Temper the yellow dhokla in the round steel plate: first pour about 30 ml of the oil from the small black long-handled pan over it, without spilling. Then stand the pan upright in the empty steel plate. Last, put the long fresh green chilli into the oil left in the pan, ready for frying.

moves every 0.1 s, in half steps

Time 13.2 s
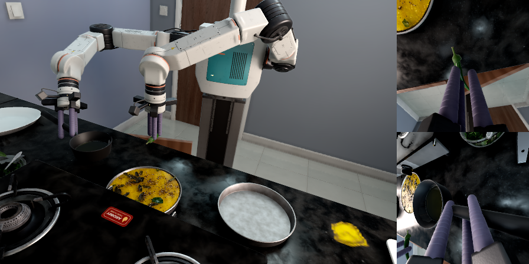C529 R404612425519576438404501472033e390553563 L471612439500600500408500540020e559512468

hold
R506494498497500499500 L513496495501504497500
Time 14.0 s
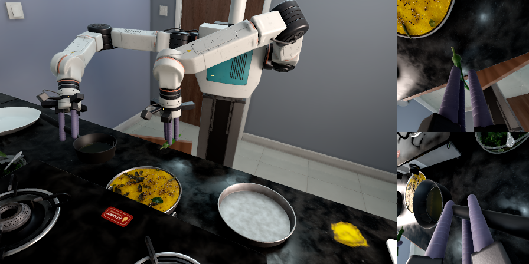C529 R409610418523573436407498464033e390552557 L489610429506600503421503561020e572512462

R535482456491486503500 L589488456503534490500e550510478
R537480455490486501500 L589488456503532490500e548510481
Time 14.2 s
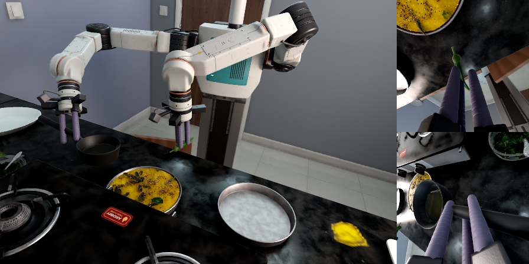C529 R413609413525572435409495459033e390552552 L499609424510599503430505571020e578513459

R537482455490484501500 L590488456505532490500
R538480453491484503500e505502447 L590488456505534490500
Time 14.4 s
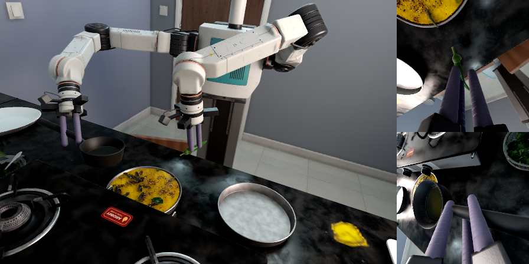C529 R417607408529570435412493454033e390551547 L508608419514599503440506579020e584513457

R539482454491484503500e506504445 L589488456503534490500
R539482454491484503500e509502446 L589488456503534490500
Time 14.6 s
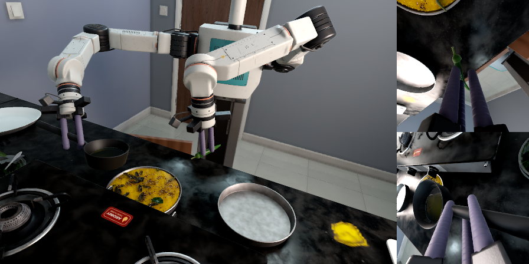C529 R421606402532569435415490449033e391552542 L518607413518598503451507587020e591514456

R539478454490486501500e510500450 L589488456505534490500
R540480456490486501500e512502445 L590490456505532490500
